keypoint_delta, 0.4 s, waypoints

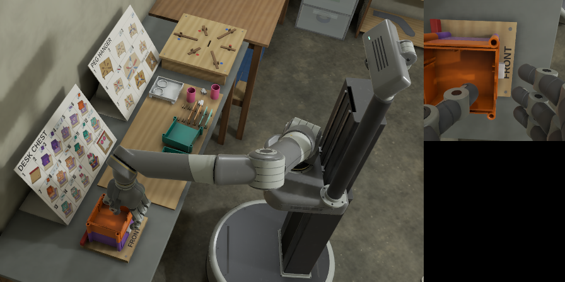R -146 1436 858, -3 100 1, 95 3 -31, 42, tips 0 -33 180, 30 38 183, 0 33 182, -30 38 183. Base. Camera 1608, 7 77 63, 100 -9 0

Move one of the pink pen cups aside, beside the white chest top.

R500500500395497534605504466t500439496i500586473m500557496r500585476 B500500500
